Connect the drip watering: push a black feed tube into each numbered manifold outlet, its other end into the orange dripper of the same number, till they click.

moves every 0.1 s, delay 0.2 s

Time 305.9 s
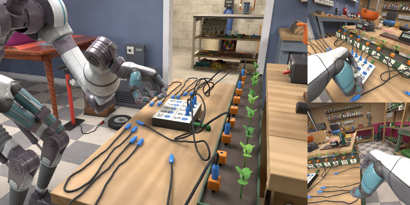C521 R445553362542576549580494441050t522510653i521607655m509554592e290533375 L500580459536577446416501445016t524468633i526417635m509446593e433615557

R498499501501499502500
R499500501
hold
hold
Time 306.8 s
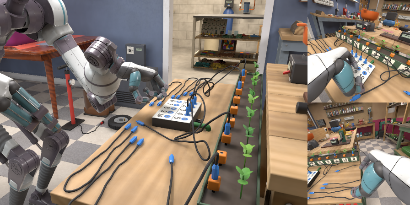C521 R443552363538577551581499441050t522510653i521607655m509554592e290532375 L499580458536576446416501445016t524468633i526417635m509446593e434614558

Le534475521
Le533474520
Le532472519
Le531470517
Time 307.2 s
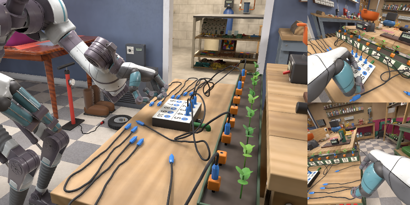C521 R443552363538577551581499441050t522510653i521607655m509554592e290532375 L500580458536576447417501445016t524468633i526417635m509446593e449605567

Le529468516
Le527467515
Le526466513
L501500501e525466512
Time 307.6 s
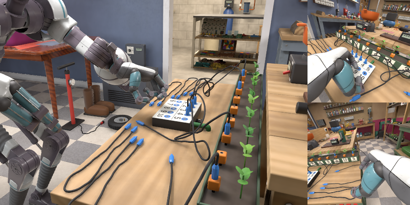C521 R443552363538577551581499441050t522510653i521607655m509554592e290532375 L499580458536576446416501445016t524468633i526417635m509446593e462592574

L501500501e520469509
Le511482505
hold
hold
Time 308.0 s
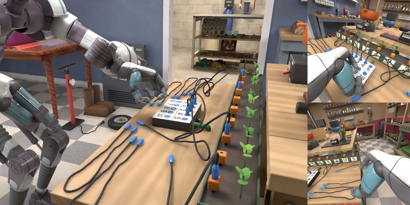C521 R443552363538577551581499441050t522510653i521607655m509554592e290532375 L500580458536576446416501445016t524468633i526417635m509446593e472578579

hold
hold
L502495491
L506492481500501500500
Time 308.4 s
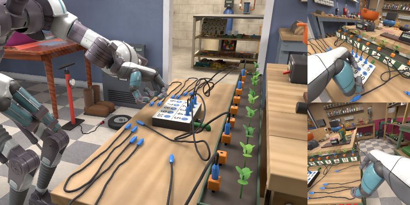C521 R443552363538577551581499441050t522510653i521607655m509554592e290532375 L500580458536576446416501445016t524468633i526417635m509446593e473577580

L509501471500505500500e502494482
L511514464500509500500e500497486
L512521464500512500500e499500491
L511522467500514500500e499501496
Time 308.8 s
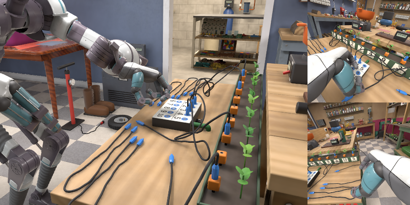C521 R443552363538577551581499441050t522510653i521607655m509554592e290532375 L502580449533577445414501450016t524468633i526417635m509446593e473575574

L508523475500510500500e498504497
L506520483499505499500e496505496
L503512491
hold
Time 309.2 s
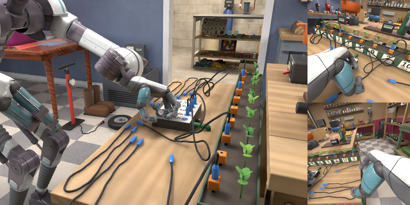C521 R443552363538577551581499441050t522510653i521607655m509554592e290532375 L506589436524577441407501463016t524468633i526417635m509446593e473575570

hold
hold
L500510499
L499518498500500501500
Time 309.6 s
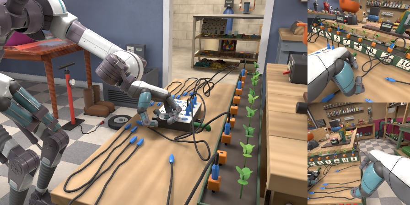C521 R443552363538577551581499441050t522510653i521607655m509554592e290532375 L506591435524577440407501464016t524468633i526417635m509446593e472576569

L499522499
L499526498e496509503
L500530498m501500499e495510504
L500532498
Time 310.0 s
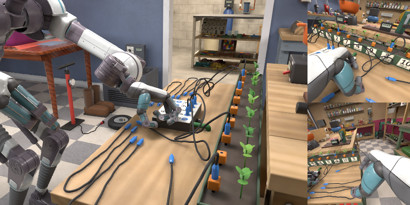C521 R443551364539577551581498441050t522510653i521607655m509554592e290532375 L506592435526577442407504464016t524468633i526417635m508445594e471577569

L500532498
Lm501501500
R504503498 Lm501502500
hold
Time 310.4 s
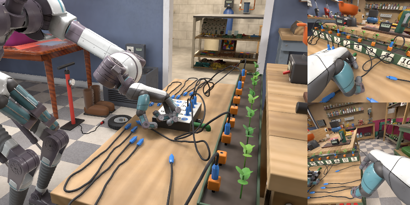C521 R442551364539577551581498441050t522510653i521607655m509554592e290532375 L506592435527578444407507465017t524468633i526416635m507444593e472576568

L501531497t500499500i500501500m502502500
Lt500495500i500504500m502501500
hold
Li500505500m501501501
Li500505500
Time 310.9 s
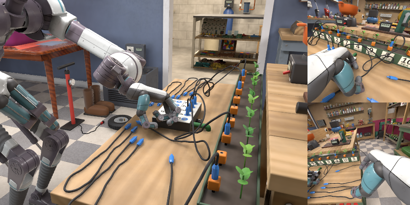C521 R442551364539577551581498441050t522510653i521607655m509554592e290532375 L506592435527579445407507465014t524466633i526418635m507445592e472576568

Lt500499500i501505500
Lt500498500i501505500
Lt500498500i501505500
Lt500497500i500505500
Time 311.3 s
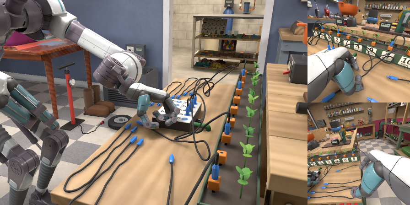C521 R442551364539577551581498441050t522510653i521607655m509554592e290532375 L506592435527579445407507465008t524462633i526423635m507445592e472576568

Lt500496500i500505500
Lt500496500i500505500
Lt500496500i501505500
Lt500496500i501505500
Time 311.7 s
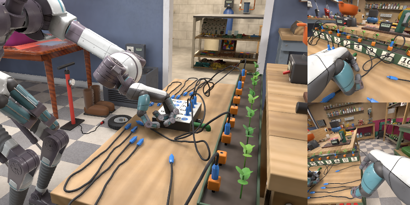C521 R442551364539577551581498441050t522510653i521607655m509554592e290532375 L506592435527579445407507465002t524459633i527428636m507445593e472576568

Lt500496500
Lt500496500
Lt500496500
Lt500496500
